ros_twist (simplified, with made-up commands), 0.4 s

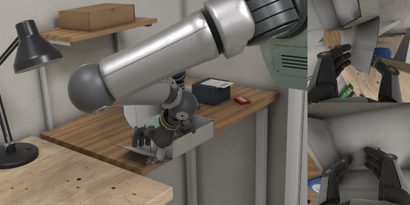R 567 -118 22, 2 -7 -100, 7 100 -7, 31, tips 0 -24 145, 23 22 146, 0 24 146, -23 23 147. L 509 110 51, 67 -6 -74, -69 31 -65, 41, tips 0 32 145, 23 -28 146, 0 -27 146, -23 -28 146. Base. Camera -353 1012 616, 64 -70 -32, -75 -66 -6

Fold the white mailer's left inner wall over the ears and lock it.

right_twist: {linear: {x: 0.000, y: 0.000, z: 0.000}, angular: {x: 0.00, y: 0.00, z: 0.00}}
right_gripper: {position: 0.037}
right_thumb: {thumb_x: 0.000, thumb_y: 0.000, thumb_z: 0.000}
right_index: {index_x: 0.000, index_y: 0.003, index_z: 0.000}
right_middle: {middle_x: 0.000, middle_y: -0.005, middle_z: 0.002}
right_ring: {ring_x: 0.000, ring_y: 0.000, ring_z: 0.000}
left_twist: {linear: {x: -0.008, y: -0.049, z: 0.056}, angular: {x: 0.35, y: 0.15, z: -0.62}}
left_gripper: {position: 0.038}
left_thumb: {thumb_x: 0.000, thumb_y: -0.007, thumb_z: 0.001}
left_index: {index_x: 0.000, index_y: 0.000, index_z: 0.000}
left_middle: {middle_x: 0.000, middle_y: 0.000, middle_z: 0.000}
left_ring: {ring_x: 0.000, ring_y: 0.000, ring_z: 0.000}
cmd_vel: {linear: {x: 0.000, y: 0.000}, angular: {z: 0.000}}
